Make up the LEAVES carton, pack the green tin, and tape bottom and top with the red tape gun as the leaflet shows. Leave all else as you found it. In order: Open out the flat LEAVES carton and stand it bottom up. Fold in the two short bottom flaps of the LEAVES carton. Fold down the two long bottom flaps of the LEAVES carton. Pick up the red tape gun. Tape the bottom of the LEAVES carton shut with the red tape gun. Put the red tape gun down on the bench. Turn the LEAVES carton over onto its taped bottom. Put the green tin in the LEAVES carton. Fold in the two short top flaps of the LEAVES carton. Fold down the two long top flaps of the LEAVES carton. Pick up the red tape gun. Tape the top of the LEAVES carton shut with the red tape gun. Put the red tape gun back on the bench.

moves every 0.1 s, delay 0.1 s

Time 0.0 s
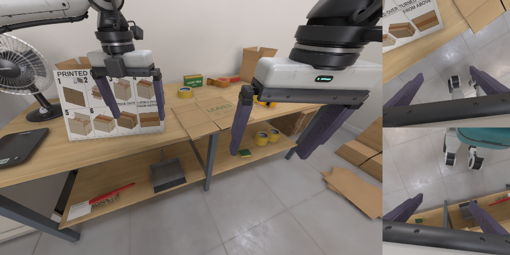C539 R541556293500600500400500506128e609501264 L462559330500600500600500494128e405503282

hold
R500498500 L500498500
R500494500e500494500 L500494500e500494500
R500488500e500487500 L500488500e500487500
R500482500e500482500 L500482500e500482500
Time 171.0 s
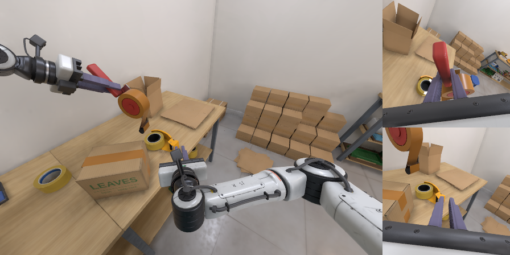C539 R490599335484539591599500517014e573573286 L428553371556552564578440482022e371540254

B565497457
B567497457
B568497456
B566497457
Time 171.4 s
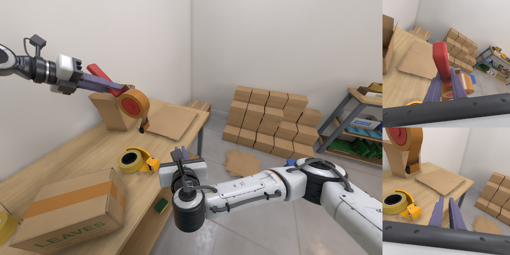C539 R490599334484539591599500517014e573573285 L428554371556553564578440482022e370540253

B563498459
B560498461
B555498464
B548499469
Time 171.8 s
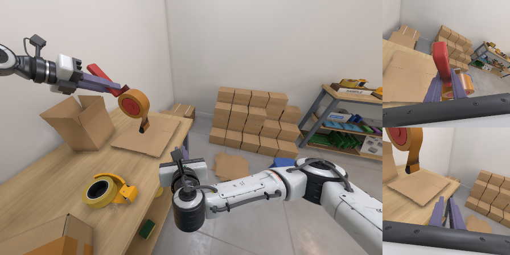C539 R490599334484539591599500517014e573573286 L428554371556553564578440482022e371540254

B540499474
B532499479
B524500485
R499499499 L499498498 B514500491
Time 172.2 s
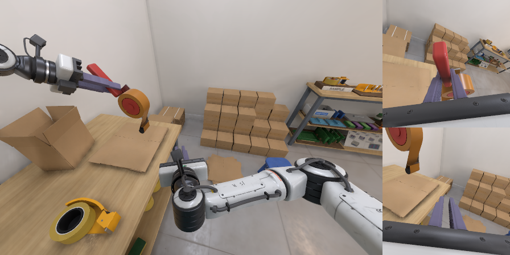C539 R490599334484539591599500517014e573573287 L428554371556553564578440482022e371540256

hold
hold
hold
hold
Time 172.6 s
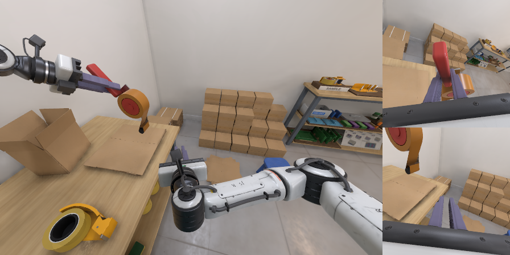C539 R489599335484539591599500517014e574573288 L427553371556552565578440482022e371540259

hold
hold
L499499498
L495503495499501501500
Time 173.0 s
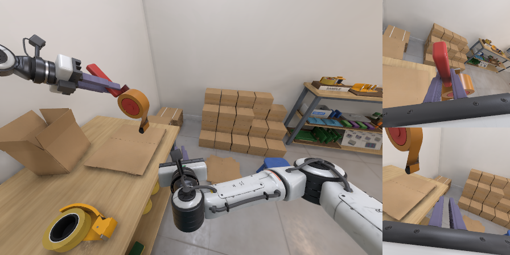C539 R489599334484539591599500517014e574573288 L427554371556553564578440482022e371540258

L490508491498503503500
L480516482496506507500
L470524473493508511500
L462531465491509515500
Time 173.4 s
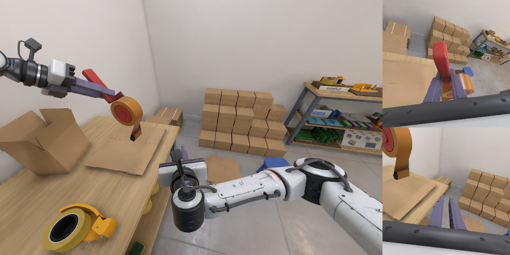C539 R489599334484539591599500517014e574573288 L421560365554561558582446480022e370540256

L457534461490511517500
L455536458489512518500
L455536457489512519500
L454536457488512519500
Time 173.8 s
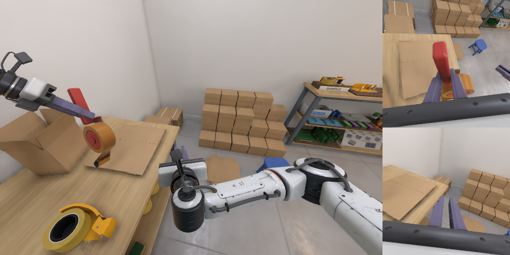C539 R489599334484539591599500517014e574573288 L400577346541584536590469470022e368540249

L454535456487511519500
L454535456486511520500
L453535456486511520500
L453535457486511519500
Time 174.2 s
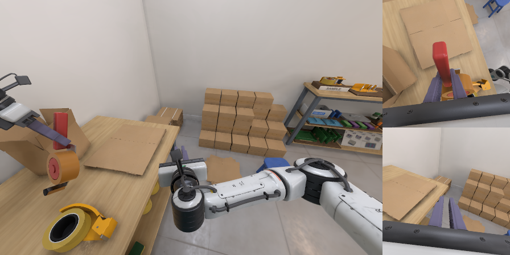C539 R489599334484539591599500517014e574573288 L380592327517598513590490458022e366541244

L453535457485511519500
L453534458484511519500
L453533458484510518500
L452533459484510517500
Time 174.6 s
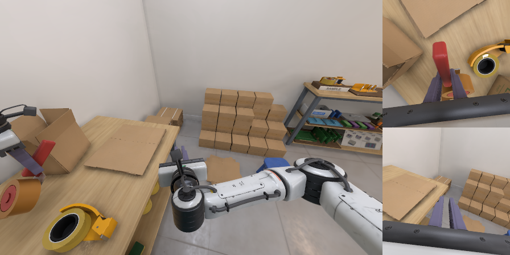C539 R489599334484539591599500517014e574573288 L362606311493600493584502446022e365542241

L452534461483510516500
L453534463483510515500
L453534464483509515500
L453534465483509514500
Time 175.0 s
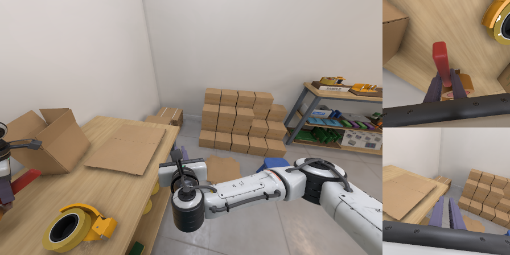C539 R489599334484539591599500517014e574573288 L341622294468591473573506432022e365543238

L456533468483509512500
L466525476486507508500
L477518485491505506500e502504512
L488519492e503504512
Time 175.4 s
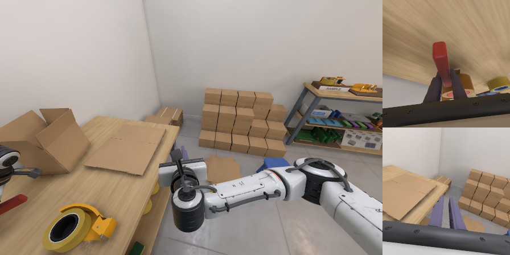C539 R489599334484539591599500517014e574573288 L324635281452578460564500423022e366547242

L496521498498501502500e504508513
L501519499
L501512501
L500507500
